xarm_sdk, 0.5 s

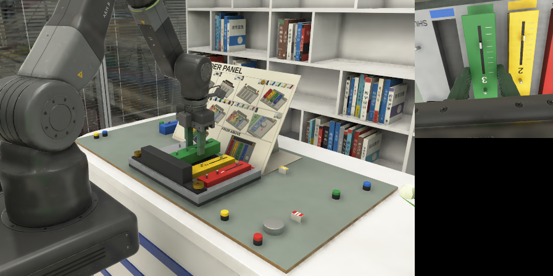R 497 106 84, 6 9 -99, 0 -100 -9, 40. Base. Camera -123 -640 465, 63 70 -34, 74 -67 -1
arm.set_servo_cartesian([496.6, 106.3, 84.3, -175.0, -3.2, -0.4])
arm.set_gripper_position(305)
base.move(0.0, 0.0, 0.0)

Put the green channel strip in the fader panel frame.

arm.set_servo_cartesian([496.7, 106.9, 79.7, -175.4, -2.8, -0.4])
arm.set_gripper_position(4)
